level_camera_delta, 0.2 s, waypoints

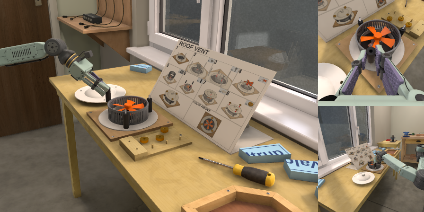R -210 455 1202, 77 61 -20, -25 0 -97, 19. Base. Camera 568, 0 40 92, 100 -1 0

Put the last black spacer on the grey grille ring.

R500524500500500500489 B500500500
